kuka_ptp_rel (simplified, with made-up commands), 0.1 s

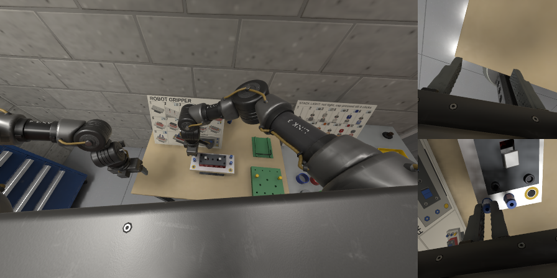R joints 74 -12 -117 69 -62 -6 92, 452 51 89, 0 1 -100, -99 15 0, 11. L joints 82 49 -122 127 -61 -27 -17, 335 317 150, 0 0 -100, 0 -100 0, 76. Torso joints 913. Base. Camera 116 -4 793, 51 -3 -86, -6 -100 0

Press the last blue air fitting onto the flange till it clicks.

R: PTP_REL {A1 0.20, A2 0.17, A3 0.24, A4 0.60, A5 -0.24, A6 -0.19, A7 0.33}
R: GRIP(0.2)
L: PTP_REL {A1 -0.02, A2 -0.02, A3 -0.03, A4 0.17, A5 -0.04, A6 -0.16, A7 0.17}
